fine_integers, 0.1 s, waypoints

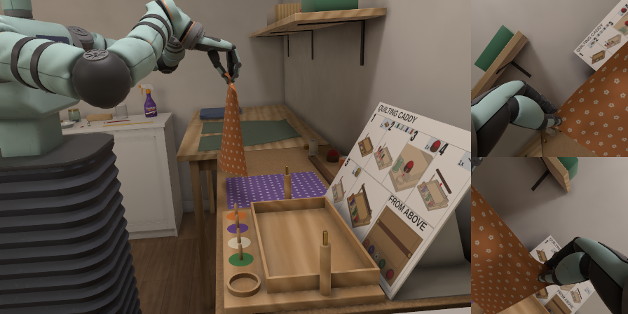R 520 -87 354, 25 3 -97, 96 12 25, 0, tips 12 34 106, 18 43 106, 4 41 105. L 517 115 353, 26 1 -97, -97 -3 -26, 0, tips 13 -33 105, 17 -43 106, 4 -44 107. Base. Camera 505 -987 424, 2 96 -29, 100 -4 -7
52005,-8695,35389,19569,22138,2831,0,1246,3400,10556,1756,4329,10584,361,4132,10508,51693,11455,35337,-21129,20437,-2693,0,1289,-3304,10537,1740,-4320,10581,358,-4409,10677,0,0,0

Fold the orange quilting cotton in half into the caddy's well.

52095,-8721,35417,19570,22139,2828,73,1299,4304,10269,1707,3664,10350,339,4019,10539,51768,11375,35283,-21147,20412,-2804,0,1302,-4225,10226,1730,-3798,10379,353,-4040,10502,1339,-9251,0
